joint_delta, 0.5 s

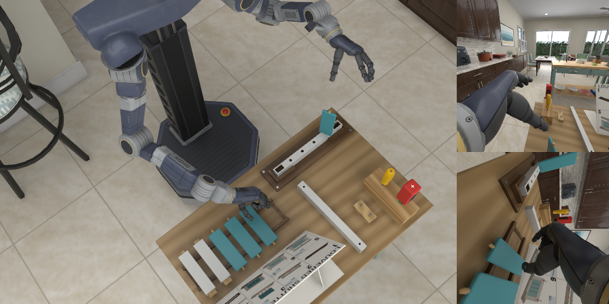R joints 45 27 -60 76 63 -47 -102, 580 -122 74, 64 1 -77, 7 99 7, 36, tips 15 12 125, 15 82 126, 6 44 75, -10 40 66, -21 39 60. L joints 94 34 -65 120 53 -53 30, 499 322 363, 63 -46 -63, -77 -45 -44, 96, tips 15 12 123, 21 -106 124, 4 -106 125, -13 -107 122, -28 -104 102. Torso joints 611. Base. Camera 1029 -437 1779, -37 20 -91, 62 78 -8

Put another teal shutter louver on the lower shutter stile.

R526494499465551511338500t500500500i500500500m500500500r500500500l500500500 L500500500500500500500500t500500500i500500500m500500500 B500500500
